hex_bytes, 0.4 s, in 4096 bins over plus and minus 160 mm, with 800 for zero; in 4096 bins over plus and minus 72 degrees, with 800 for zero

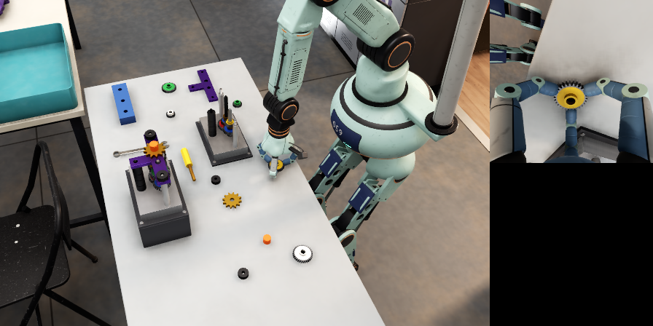R 101 1149 1010, 0 100 0, -95 0 -31, 40, tips 0 -29 131, 24 14 131, -24 13 131. Base. Camera 1147, 0 75 67, 100 -1 0

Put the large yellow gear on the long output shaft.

7AF82D5EE800800800D36800800800800800800800800800800800800
